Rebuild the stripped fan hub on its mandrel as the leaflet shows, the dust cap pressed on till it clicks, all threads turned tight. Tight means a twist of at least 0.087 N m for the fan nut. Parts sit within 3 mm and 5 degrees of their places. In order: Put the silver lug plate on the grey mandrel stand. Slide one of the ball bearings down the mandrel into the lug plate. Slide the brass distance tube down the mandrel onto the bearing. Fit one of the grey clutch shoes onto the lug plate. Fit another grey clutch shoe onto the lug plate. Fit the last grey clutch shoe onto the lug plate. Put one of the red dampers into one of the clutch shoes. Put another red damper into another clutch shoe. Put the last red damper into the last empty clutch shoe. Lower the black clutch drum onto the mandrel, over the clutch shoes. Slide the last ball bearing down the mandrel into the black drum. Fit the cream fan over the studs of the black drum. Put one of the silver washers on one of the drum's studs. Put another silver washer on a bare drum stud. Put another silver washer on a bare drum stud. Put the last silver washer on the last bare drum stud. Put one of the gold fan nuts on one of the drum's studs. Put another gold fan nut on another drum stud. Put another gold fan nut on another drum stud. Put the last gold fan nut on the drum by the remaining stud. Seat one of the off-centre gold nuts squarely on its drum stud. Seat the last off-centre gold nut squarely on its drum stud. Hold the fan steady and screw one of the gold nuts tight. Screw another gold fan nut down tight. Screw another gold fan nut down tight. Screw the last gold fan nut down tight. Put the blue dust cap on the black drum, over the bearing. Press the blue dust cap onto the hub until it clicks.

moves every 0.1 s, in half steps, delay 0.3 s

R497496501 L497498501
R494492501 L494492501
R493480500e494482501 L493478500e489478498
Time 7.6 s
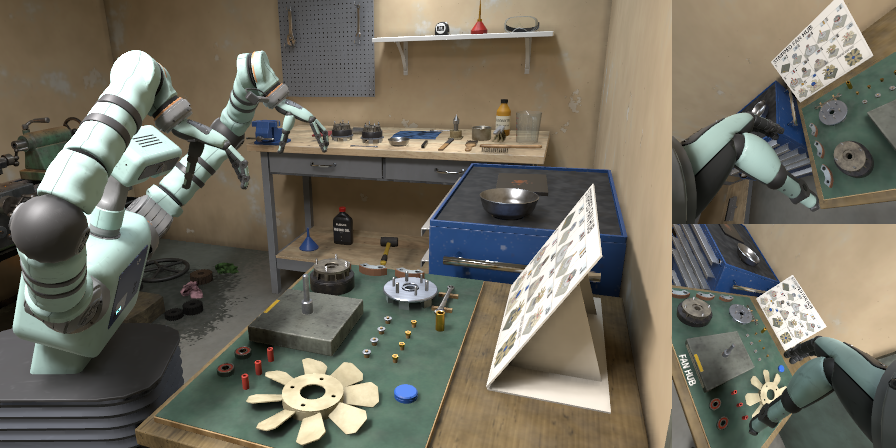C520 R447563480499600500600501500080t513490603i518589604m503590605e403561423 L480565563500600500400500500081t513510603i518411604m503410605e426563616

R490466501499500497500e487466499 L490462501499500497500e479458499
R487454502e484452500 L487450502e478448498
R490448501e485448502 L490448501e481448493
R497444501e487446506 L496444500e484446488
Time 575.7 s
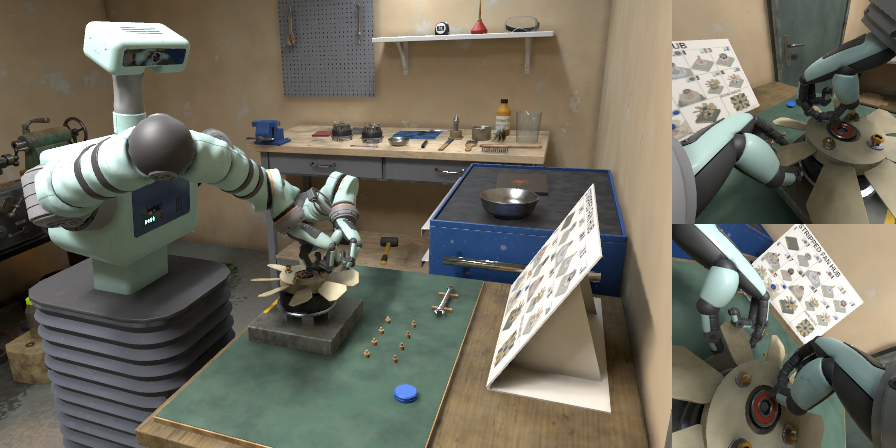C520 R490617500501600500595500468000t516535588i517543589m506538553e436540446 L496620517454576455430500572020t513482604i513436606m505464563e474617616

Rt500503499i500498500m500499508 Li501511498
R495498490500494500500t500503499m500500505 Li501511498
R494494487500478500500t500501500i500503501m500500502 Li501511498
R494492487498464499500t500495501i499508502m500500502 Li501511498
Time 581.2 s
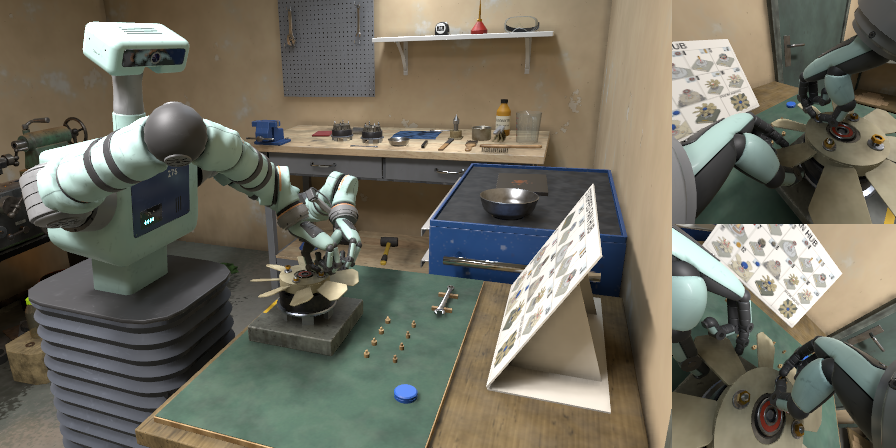C520 R490617500500600500583500444001t513529591i516547592m506537554e439537455 L496620517454576455430500572019t513483604i513439605m505464563e474617616

Rt501496500i499506500m500499503
Ri499505499m500499506
Rt501499500m500499506 Lt499498500i500505499
R498496499t501500500m500500505
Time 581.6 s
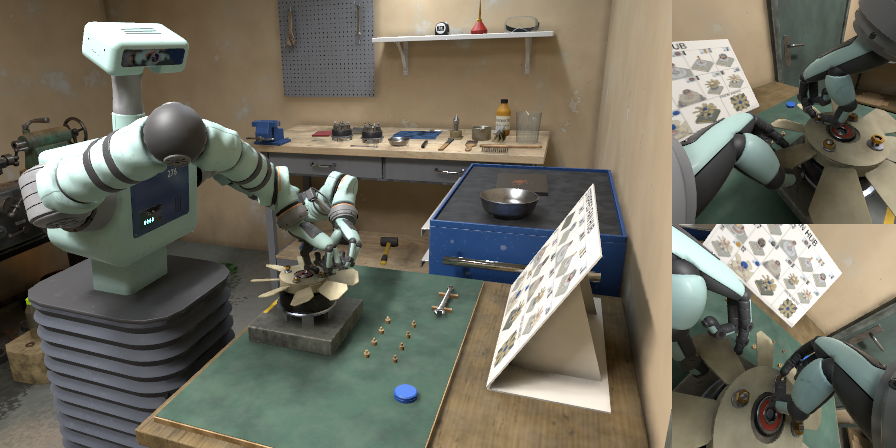C520 R490617500500600500583500444005t513526590i515550592m506537554e439537455 L496620517454576455430500572019t513483604i513439605m505464563e474617616

R497488498500498500500m500500503
R492472498500494500500 Lt500497501
R489466498500486500500m500500501
R487470502501474498500 Li501504499
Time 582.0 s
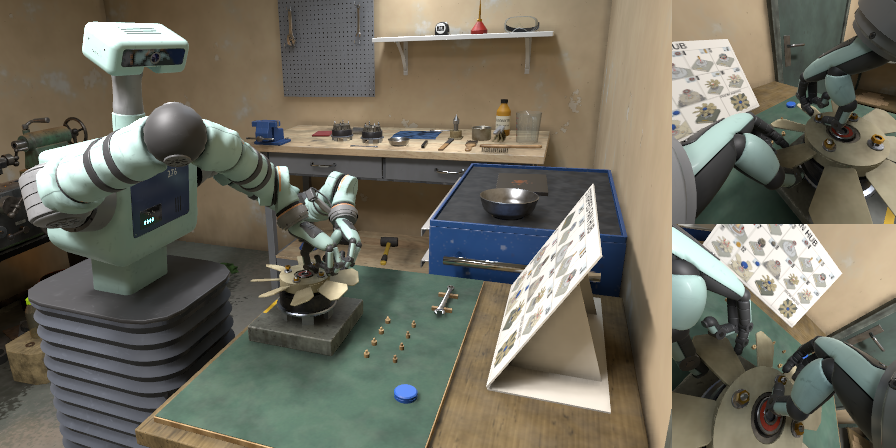C520 R490617500500600500583500444009t514524590i514555591m506536560e439537455 L496620517454576455430500572019t512483604i512440605m505464563e474617616

R486478503500466500500
R486484503500464500500
R488488504500464500500 Lt501496499
R488490504500462500500
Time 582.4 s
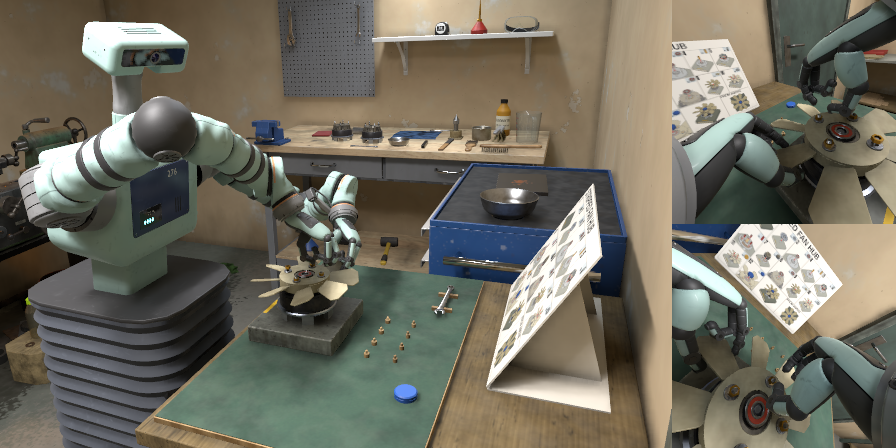C520 R489612500501600500589500454009t514524590i514555591m506536562e436534451 L496620517454576455430500572020t512484605i512439605m505464563e474617616

R486492503500462500500
R486494503502464501500
R486494503502464501500 Li500504500
R488494504500464500500
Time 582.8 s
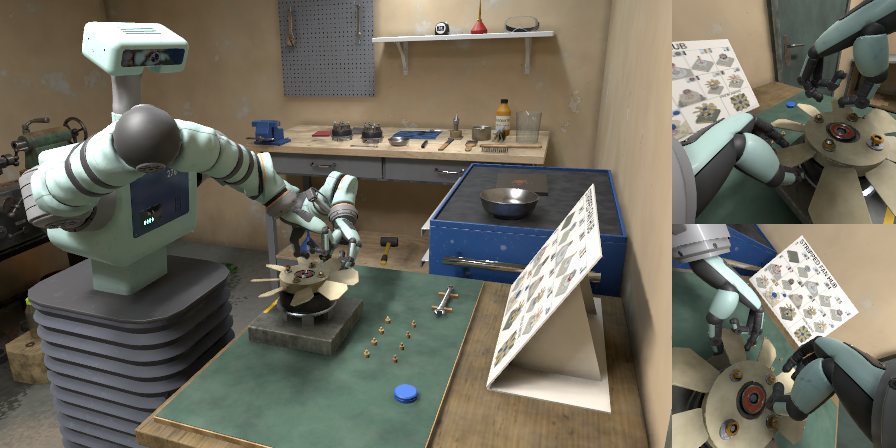C520 R487609501501600499598499481009t514524590i514555591m506536562e432537443 L496620517454576455430500572019t513483605i513439605m505464563e474617616

R487494506500464500500
R487494506500462500500
R486494503500462500500
R486494503502464501500
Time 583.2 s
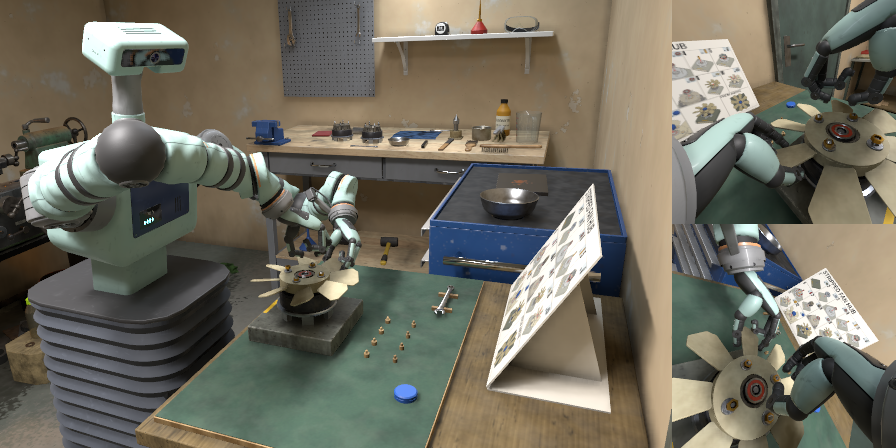C520 R484608502500600500600500510009t514524590i514555591m506536562e428540436 L496620517454576455430500572019t513483605i513439605m505464563e474617616

R486496503502464501500
R488494504500464500500
R488494504500464500500
R487494506500462500500
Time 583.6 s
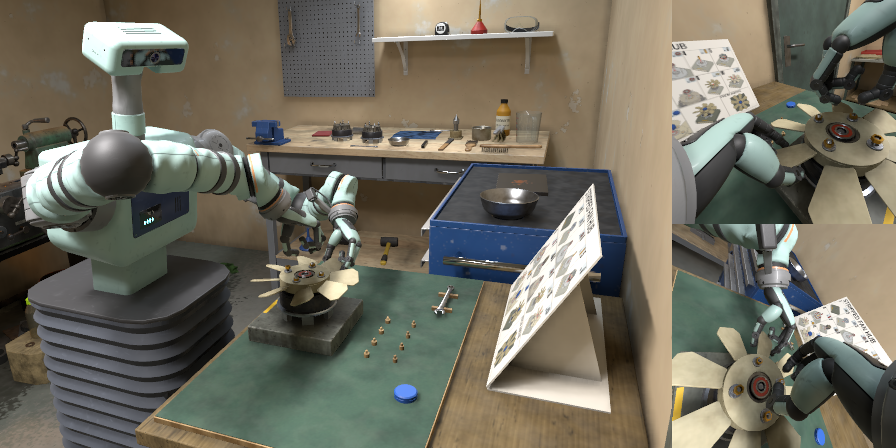C520 R482608503500600500593500538009t514524590i514555591m506536562e425543431 L496620517454576455430500572019t513482605i513439606m505464563e474617616

R487494506500462500500
R488496504500464500500 Li501504499
R488496504500464500500
R486496503500462500500
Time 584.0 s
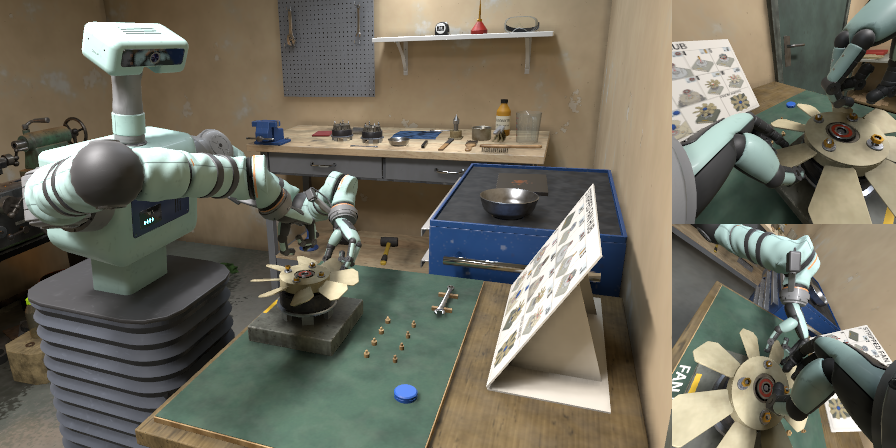C520 R479607504500600500578500562009t514524590i514555591m506536562e423545428 L496620517454576455430500572019t513483605i513439606m505464563e474617616

R486498503500462500500 Li500504499
R485500505500464500500
R487502506500464500500
R488506504500462500500
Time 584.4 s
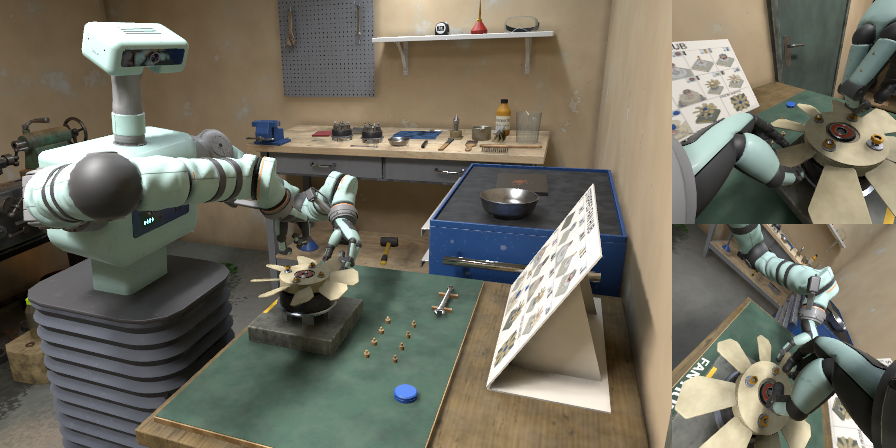C520 R477606505500600500557500582009t514524590i514555591m506536562e422549427 L496620517454576455430500572019t513483605i513439605m505464563e474617616

R488512504500466500500
R491520504500474500500
R493518503500482500500
R494510501
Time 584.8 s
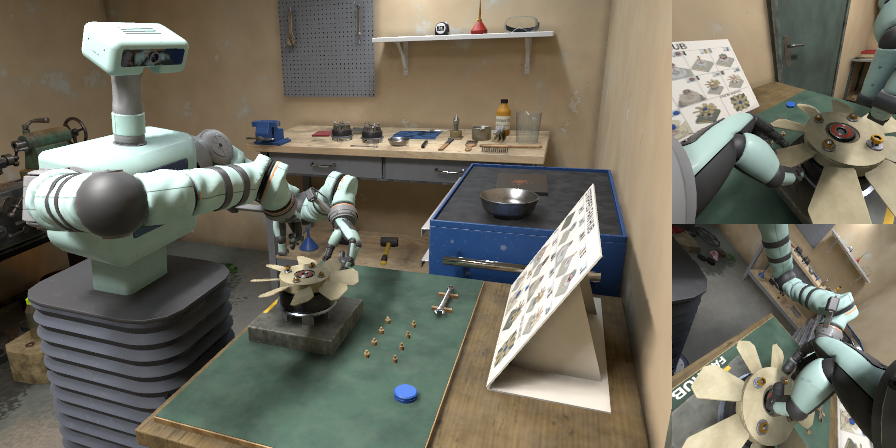C520 R474607506500600500532500595009t514524590i514555591m506536562e424555426 L496620517454576455430500572019t513483605i513439605m505464563e474617616

hold
hold
Li500503500
Lt500498499
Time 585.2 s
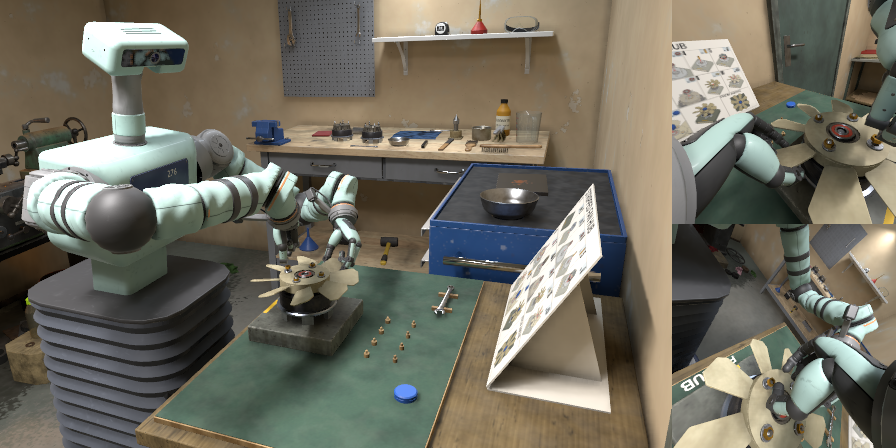C520 R473611507500600501518499598009t514524590i514555591m506536562e426560427 L496620517454576455430500572019t513483605i513439605m505464563e474617616

Lt501498499
R498504499t500501500i500499500
R500514500500496500500t501504499i501496499m500500499
R499516502t500501500i500499500m500500501 Lt500498500
R497512501t500503499i500497499m500500499
R497508501t500499501i500501501m499500501
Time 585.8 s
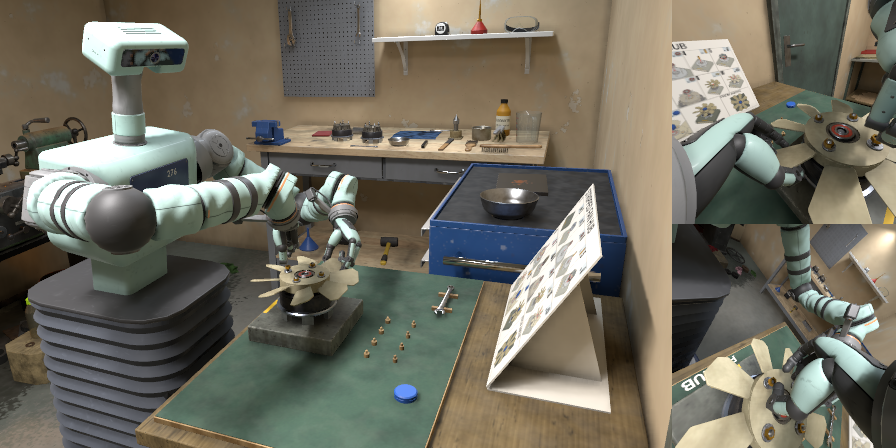C520 R473612507500600500518500598009t514524590i514555591m506536562e426561427 L496620517454576455430500572019t513482604i512439605m505464563e474617616

Li501503500
hold
Rt500499500
hold
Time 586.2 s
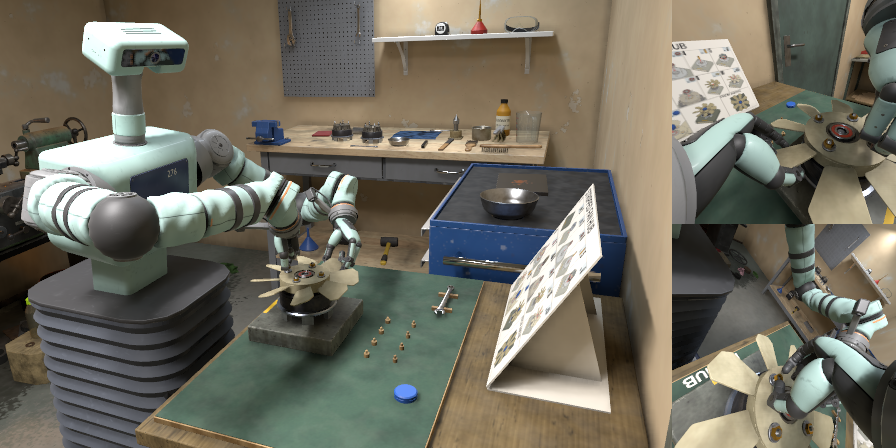C520 R474615507500600501517499599005t514527590i515552591m506536561e426563427 L496620517454576455430500572019t513483604i512439605m505464563e474617616

hold
Rt500505500i500495500 Lt500498501i500503499
hold
Ri500494500
Rt500503500i501494500
Ri501494500
Rt500500499i500500499
